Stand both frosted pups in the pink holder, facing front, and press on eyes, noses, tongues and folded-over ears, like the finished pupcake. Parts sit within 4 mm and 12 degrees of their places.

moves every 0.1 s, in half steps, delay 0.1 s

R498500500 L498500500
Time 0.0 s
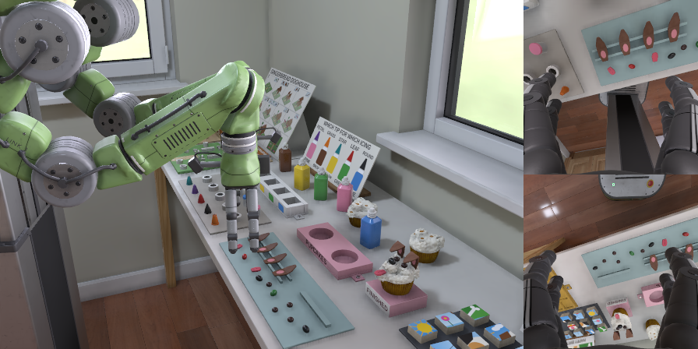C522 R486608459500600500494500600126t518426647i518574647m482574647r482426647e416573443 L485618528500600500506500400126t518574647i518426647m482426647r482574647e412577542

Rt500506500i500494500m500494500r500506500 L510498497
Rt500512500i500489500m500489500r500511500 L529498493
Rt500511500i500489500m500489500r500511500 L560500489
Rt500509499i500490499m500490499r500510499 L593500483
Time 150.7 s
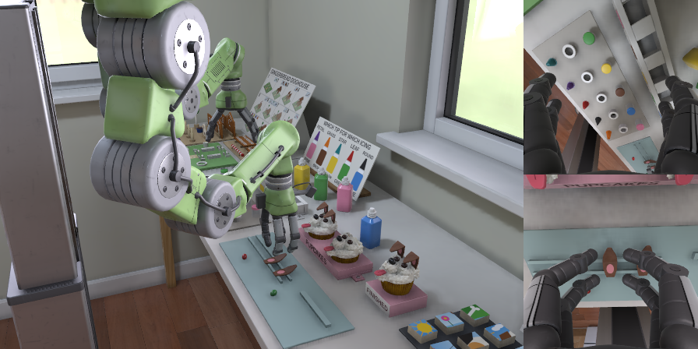C522 R505647508500600500535500406030t519477647i518523646m482523647r482477647e470589440 L474617625500600500599500484126t518574647i518426647m482426647r482574647e443570555

hold
hold
hold
R498506498
R498514498
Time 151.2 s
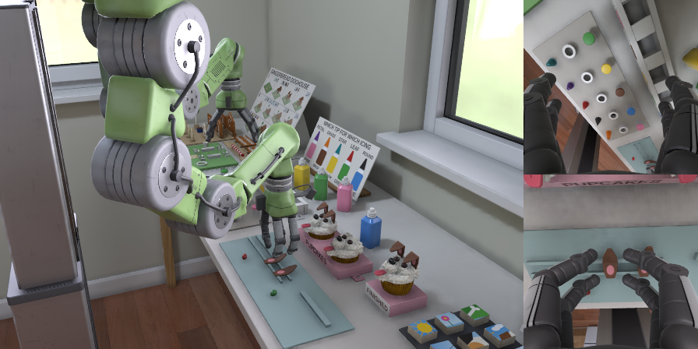C522 R505648509500600500534500406030t519477647i518523646m482523647r482477647e470589440 L474617625500600500599500484126t518574647i518426647m482426647r482574647e443570555

R496522498
R496528500
R498526498
R498518498t500503500i500498500m500497500r500503500
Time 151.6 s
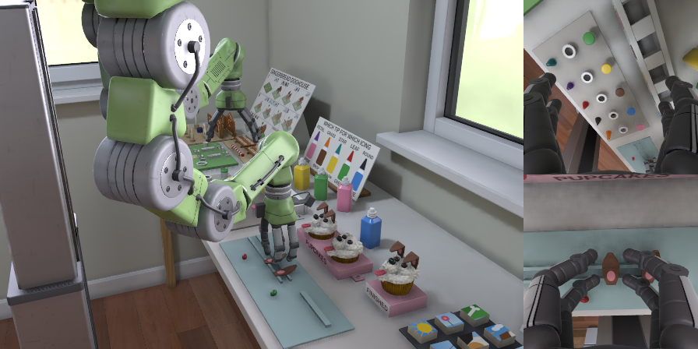C522 R504654509500600500534500406030t519477647i518523646m482523647r482477647e470591440 L474617625500600500599500484126t518574647i518426647m482426647r482574647e443570555

R498508498t500506500i500495500m500495500r500506500
R498504498m500495500
Rt500505500i500495500m500495500r500506500
Rt500501499i500499499m500498499r500502499
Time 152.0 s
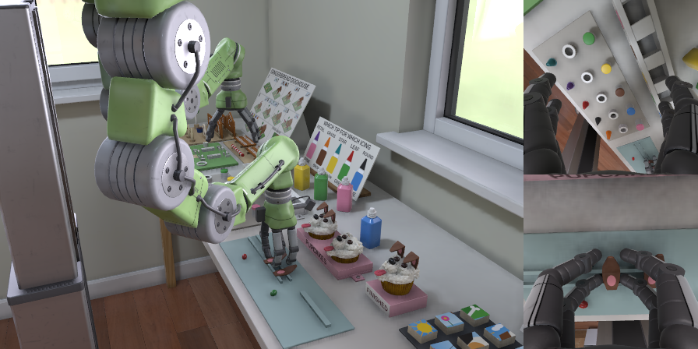C522 R504655509500600500535500406019t519483647i518518646m482519647r482482647e470591440 L474617625500600500599500484126t518574647i518426647m482426647r482574647e443570555

Rt500504498i500495498m500493497r500507497
Rr500507497
Rt500503499i500496499m500493498r500507498
Rr500507498
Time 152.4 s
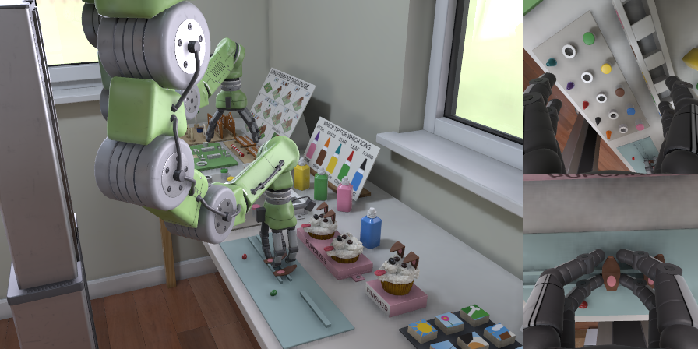C522 R504655509500600500535500406010t519487645i518513645m482518646r482483646e470591440 L474617625500600500599500484126t518574647i518426647m482426647r482574647e443570555

hold
Ri500499500
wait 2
R498492498
R498484498
R500468498502500496500
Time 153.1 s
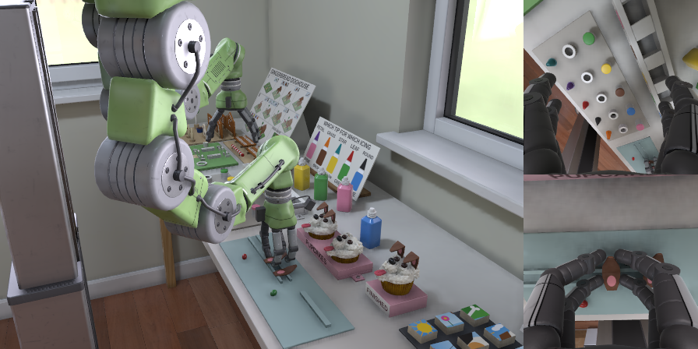C522 R504654509500600500534500406009t519488645i518512645m482518646r482483646e469591440 L474617625500600500599500484126t518574647i518426647m482426647r482574647e443570555

R506454499503500492500
R514444498506500485500
R522438499509500475500
R528436499512500467500
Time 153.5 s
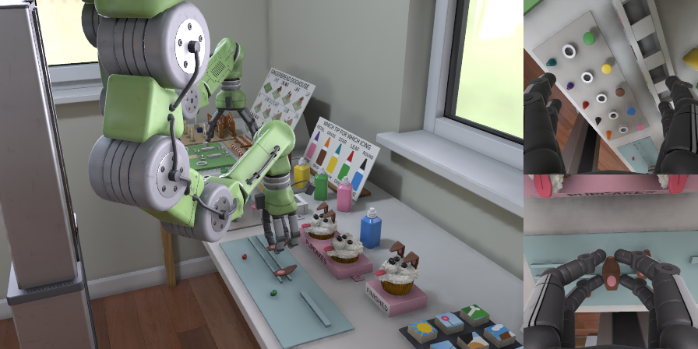C522 R508642509511599505535500406009t519488645i518512645m482518646r482483646e467589437 L474617625500600500599500484126t518574647i518426647m482426647r482574647e443570555

R532438500513500461500
R534444500515500460500
R536454500515500458500
R536470500515500458500
